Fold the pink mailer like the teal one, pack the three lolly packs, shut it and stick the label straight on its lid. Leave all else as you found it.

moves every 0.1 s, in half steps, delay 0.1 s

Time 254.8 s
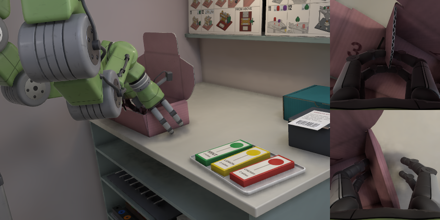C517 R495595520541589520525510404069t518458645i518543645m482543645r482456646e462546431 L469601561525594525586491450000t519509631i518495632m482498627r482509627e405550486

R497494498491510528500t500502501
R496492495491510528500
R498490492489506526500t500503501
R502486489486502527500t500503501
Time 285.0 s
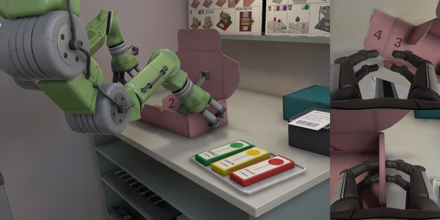C517 R534596507553577535559497419004t518486630i518506630m482506628r482485628e465550416 L467580561520597513582491443027t518521631i518479631m482478631r482521631e411542494

R565498472501498498500i502490494m502493496r502507497
R561498474501498498500t500505497i501493495m501495497r501506497 L502500501
R537500482t500502499i500497498m500498499r500502499 L508502506504506498500
R510500492t500499500i500501500m500501500r500499500 L516504509506512495500
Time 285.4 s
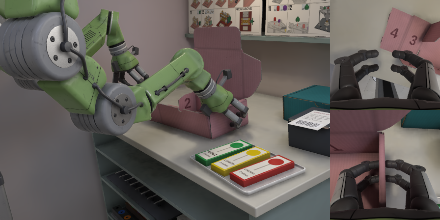C517 R544596503553577536560497420005t518486630i518507630m482506629r482485628e468550416 L468580562521597513580491441027t518521631i518479631m482478631r482521631e411542494

Rt500498500i500501500m500501500 L519506511507514493500
R497498498497500501500t500498500i500502500m500502500r500498500 L518506512507514493500
R492502494490500510500t500498500i500502500m500502500r500498500 L518506512508514491500
R487504491482502522500t500495500i500507500m500508500r500494500 L516506511508514491500
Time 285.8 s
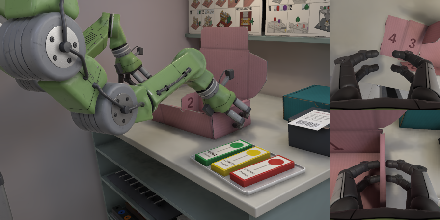C517 R543596502549581532560496420011t518483630i518510631m482509629r482481629e468550417 L473582566528594516572490432027t518521631i518479631m482478631r482521631e412544495

R485504490479502527500i500514500m500511501r500491501 L515508510507514493500
R484506489478502529500i500514499m500510501r500491500 L512514508507512493500
R484504489478500529500i500507500m500506501r500493501 L511524505507512493500
R484502489478500529500i500501500m500503501 L508532503509510494500
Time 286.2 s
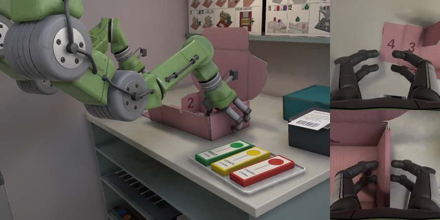C517 R539598500530594518561495421028t518478630i518522630m482520630r482471630e474545425 L476586568534592518565491424027t518521631i518479631m482478631r482521631e411546495

R484504489476502527500r500501501 L501538498509506494500
R484504489477502526500r500504500 L496544495506506495500
R484504489479502527500t500501500r500506500 L493548493506506495500
R485506490479502527500r500506500 L492544494507504497500
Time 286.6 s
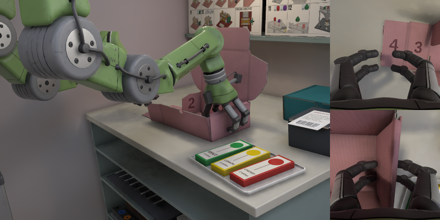C517 R536599497513599503560495420027t518478630i518521630m482520631r482474630e481539433 L476595567538590521561492421027t518521631i518479631m482478631r482521631e409549491

R489514495486500517500i500499500m500499500r500501500 L493526495504502498500
R493526500t500503499i500495498m500494498r500503498 L498508496
R494534501t500505497i500491496m500490495r500507496
R496534499i500491497m500491496
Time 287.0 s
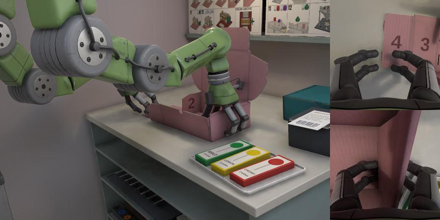C517 R535603497506600497561494421021t518482628i518519627m482517628r482480627e484538437 L475598567539589522561493421027t518521631i518479631m482478631r482521631e408550490

R494528498t500501500i500494500m500495499r500503501
R494526498r500500502
R494526498499500502500t500499502i500497501m500497501r500499503
Rt500498502i500498501m500499501r500498503
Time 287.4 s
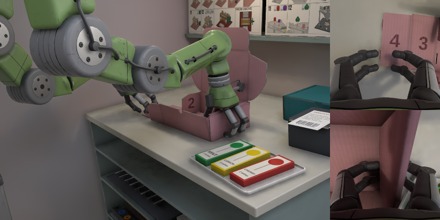C517 R535603497506600499560495420020t518483627i518519627m482517627r482481626e484538437 L475598566540589522560493421027t518521631i518479631m482478631r482521631e408550490

Rt500497502i500499502m500500502r500497504
Rt500496502i500500502r500496504
Rt500496503i500501503m500501502r500495504 L514498497497502508500t500506500i500493500m500494500r500506500
Rt500496503m500501502 L534494489491504520500t500511501i500488501m500489501r500512501
Rm500501502r500494505 L550490484487506530500t500514507i500483509m500484509r500516509
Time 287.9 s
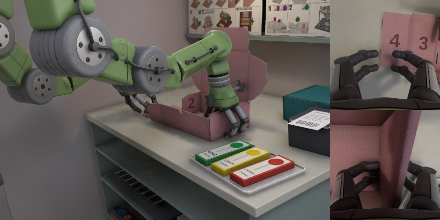C517 R535603497506600499560496420021t518483627i518520629m482518629r482482625e484538437 L477598566536591520560494420033t518525631i518476631m482476631r482524631e411549493

Ri500500501r500493505 L554488481487506533500t500515514i500486514m500486514r500514514
Rt500495504 L550492484488506528500t500516513i500484513m500484512r500516513
Rm500501501 L539504486490504522500
R498512496499502494500 L523518491493502514500
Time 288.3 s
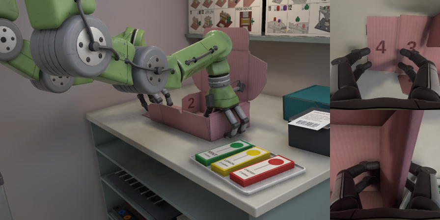C517 R534603497505600499561496421022t518483626i518521630m482519629r482482625e484538437 L487596562516598510557500418074t518545646i518455645m482455645r482545646e423545503

R505492493502508489500 L509530497m500498501
R512482496510508482500 L501532498
R518482505518504474500 L497532498r500501501
R521486512523500467500
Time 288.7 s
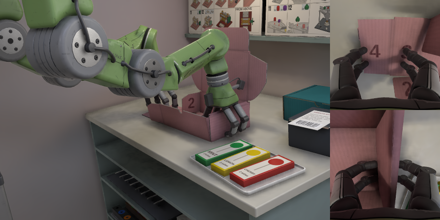C517 R536601497515599504557495418027t518477631i518521630m482519630r482475630e480541432 L489598561511599508557500418080t518548647i518452647m482451645r482548645e426544505

R521488512523498467500 Lm500501502r500501502
R521490512523498467500t500502499i500498500m500498500r500502500
R518492512524498468500
R519492511524498468500t500502500
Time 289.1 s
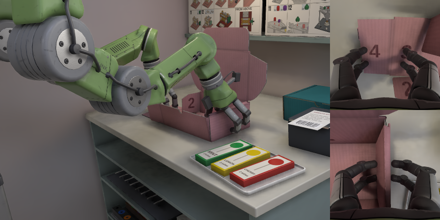C517 R541597500540589523557496418025t518479630i518519630m482518630r482475630e472547423 L490598561511599508557500418080t518548647i518452647m482451646r482547646e426544506

R519492511523498467500i500498499m500498499r500503499 Lm500502502r500502502
R515494510517498475500t500500501i500502500m500503500r500505500
R508500506508500488500t500499500r500506500 Lr500502503
R505502503502500497500m500503501r500506500 Lm500502502r500503503
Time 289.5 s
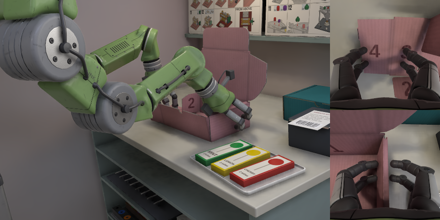C517 R544596501554577534556496418024t518479631i518520630m482519630r482477631e468550417 L490597561511599508557500418080t518548647i518452647m482451646r482547646e426544506

Ri500501501r500505500
hold
Lm500502502
Rt500505500i500495500m500495500r500501499
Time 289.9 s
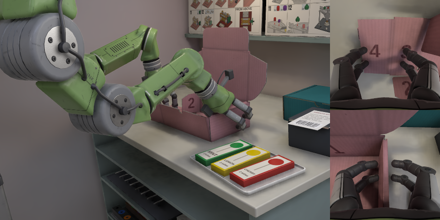C517 R544596501555577534557496418026t518479630i518521631m482521630r482479631e468551417 L489597561511599507557500418080t518548647i518452647m482452647r482547647e426544506

R506504502 Lr500504501
R506506502i500495500m500495500r500500499 L497536498m500502501
Rt500503500i500495500m500495500
Rt500498500i500495500m500495500
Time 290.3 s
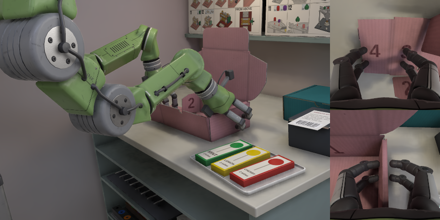C517 R544596501555576534557496418017t518483631i518516631m482516631r482479630e468551417 L489597561511599508557500418080t518548647i518452647m482452647r482547647e426544506

Ri500495500m500495500 Lm500502501r500504501
Ri500495500m500495500
Ri500495500m500495500r500500501
Ri500499500m500495500
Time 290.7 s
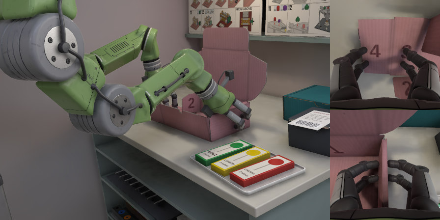C517 R544596501555577534557496418013t518481630i518510631m482510631r482478630e468551417 L489597561511599508557500418080t518548647i518452647m482452647r482548647e426544506

Rt500502500i500498499m500499499r500501500
R503508502502500497500t500507497i500491494m500492494r500510496 Lr500505501
R502514501507500490500t500512494i500484489m500485489r500517491
R501520498509500487500t500513493i500481487m500482488r500519490
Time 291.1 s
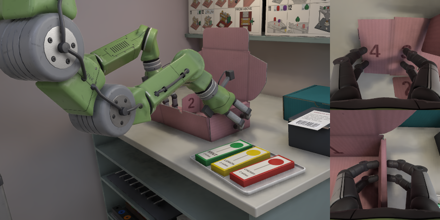C517 R545596501557574535556496417005t518485629i518507629m482506629r482484628e467551415 L489597561511599508557500418080t518548647i518452647m482452647r482548646e426544506

R497526498509500487500r500513493
R496534495510500482500i500484488r500514492
R496542495511500481500
R497548493511500481500m500484489 Lm500503501r500506501
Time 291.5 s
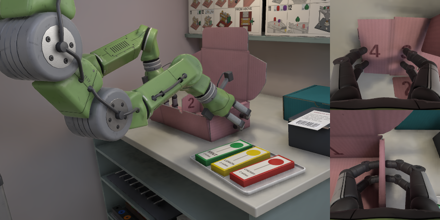C517 R545596501558571538557498418004t518486630i518507630m482506629r482485628e466552414 L490597561511599508557500418080t518548647i518452647m482451647r482547646e426543506

hold
R497550491 Lr500507501
Lm500504501
Lr500508501
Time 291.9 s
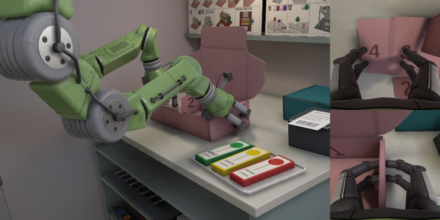C517 R545595501559570541557500418004t518487630i518507630m482507629r482486628e465552413 L489597561512599508557500418080t518548647i518452647m482451647r482547646e426544506

Lm500505501
Lr500509501
Lm500505501
Lm500505501
Rt500505497i500491494m500490495r500506497
Rt500499500i500499500m500499500r500501500 Lm500505501r500509502
Ri500501500m500501500r500499500 Lm500506501
Rt500498500r500498500 Lr500510502
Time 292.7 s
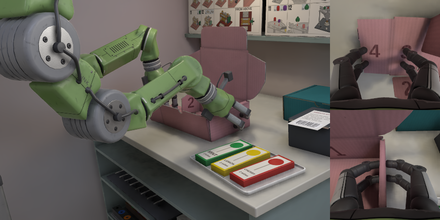C517 R545595502558570541557501418007t518486630i518509631m482509630r482487628e466552413 L489597561511599508557500418080t518548647i518452647m482451646r482547646e426544506

Rt500498500i500501499m500501500r500497500
Rt500497500i500501499m500501500r500497500 Lr500509501
Rt500492500i500512499m500511500r500490501
Rt500491501i500516498m500516500r500485501
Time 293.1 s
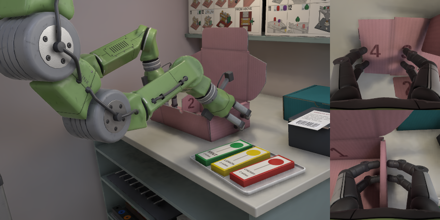C517 R545595502557571542557504418016t518482630i518513631m482513630r482481629e465552413 L489597561512599508557500418080t518548647i518452647m482452646r482548647e426544506

Rt500494501i500513500r500485502 Lm500504501
Rt500498500i500505500m500506501r500488501
Ri500500501m500500501r500495501 Lr500509500
Rr500502501
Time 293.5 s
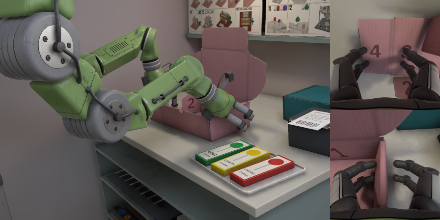C517 R544596502557571542556504418033t518475631i518525630m482526630r482466630e465552413 L489597561512599507557500418080t518548647i518452647m482452646r482548647e426544506

Rr500506500
Rr500507500
Ri500497499m500497499r500503499
Rt500504498i500492496m500492496r500507497
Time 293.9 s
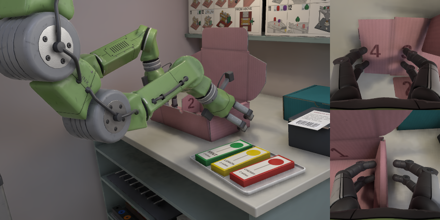C517 R545595502557571542557504418032t518476630i518524631m482524631r482470631e465552413 L489597561511599508557500418080t518548647i518452647m482452646r482548646e426544506

Rt500508496i500487494m500487494r500512495 Lm500503502
R499550484492500473500t500506497i500490496m500490496r500511496
R497550486489500470500t500506498i500492497m500492497r500510496
R497550486485500468500r500506498
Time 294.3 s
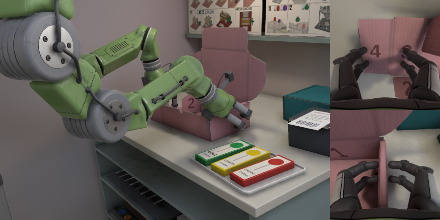C517 R545596502557571541556502418013t518483627i518511625m482512625r482480627e466552413 L489597561511599508557500418080t518548647i518452647m482452647r482548646e426544506

R497550486482500466500t500507498i500493498m500493498r500509497 Lm500503501
R496550488482500466500t500508499i500492499m500492499r500508498
Rt500509498i500492498m500492499r500510497
Rm500494498
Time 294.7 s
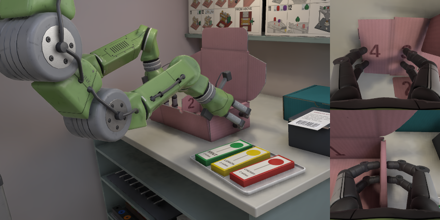C517 R545595501561570537556495418009t518484628i518509626m482507626r482481627e466552414 L489597561511599508557500418080t518548647i518452647m482452647r482548646e426544506

hold
hold
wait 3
R495548494491500482500 L497520498500502500500t500495498i500505498m500506497r500496498
R493542495493500485500 L497504498501502498500t500490492i500511491m500511490r500489491
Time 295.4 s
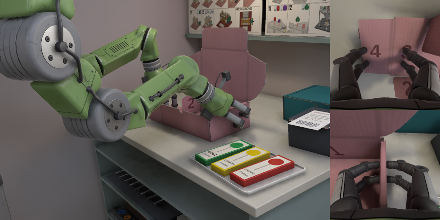C517 R545595501561570537557494418008t518485629i518508626m482507626r482482628e466552414 L489597561511599508557500418080t518547646i518452647m482453647r482549646e426544506

R495534494495502487500 L497486501t500489489i500512488m500513488r500487490
R496528492495506489500 L497472508503502495500t500488487i500512487m500512488r500486487
R496526492 L488484511504502491500t500490491i500511491m500511492r500488491
R495526494 L480500511505500489500i500510496m500510496r500489495
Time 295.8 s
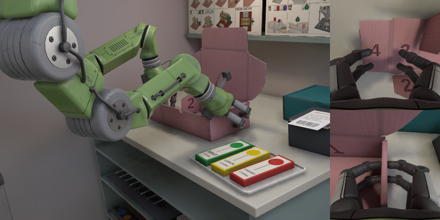C517 R545595501560572536558493419006t518488628i518509626m482507626r482485627e466552414 L488594562515598510555500417045t518531632i518470632m482470632r482530632e424544504

L478508511508500488500i500509499r500491499
L479510512508500488500t500498500i500505500m500505500r500495500
L478510514506500487500t500495500i500503500r500496500
L478510514506500487500t500493500m500502500r500498500
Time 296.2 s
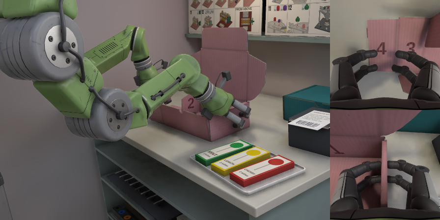C517 R545595501560571537558493419006t518488628i518509626m482507626r482485627e466552414 L484595564523596514556499417032t518526631i518478631m482478631r482522631e417547500

L478510514506500487500t500495499i500504498m500503498r500496498
L479510512506500487500t500499500i500501500m500501500r500499500
L478512511506500487500t500500499i500503499m500503499r500498499
L479510512507498490500t500497499i500507498m500507498r500494498
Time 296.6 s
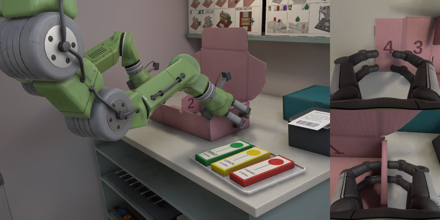C517 R545595501560571537558493419006t518488628i518509626m482507626r482485627e466552414 L480597567531593518555498417026t518522630i518480630m482480630r482520630e412549495

L487506508505498493500t500499501i500499501m500499501r500501501
Lt500500501i500497501m500497501
hold
hold
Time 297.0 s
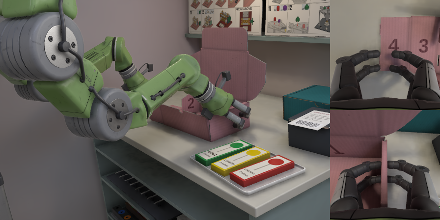C517 R545595501560571537558493419006t518488628i518509626m482507626r482485627e466552414 L478598568535591521556498417025t518521631i518480630m482479630r482520631e411549494

Lr500501500
hold
hold
L497502501
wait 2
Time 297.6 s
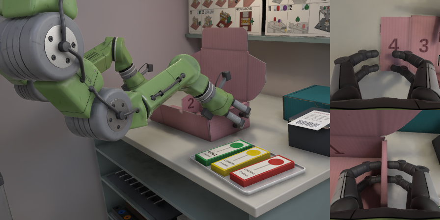C517 R545595501560571537558493419006t518488628i518509626m482507626r482485627e466552414 L478598568535591521556498417026t518521631i518479630m482479630r482521631e411550494

hold
L469504478501500498500
L436506456501500496500
L427504447
L437502450
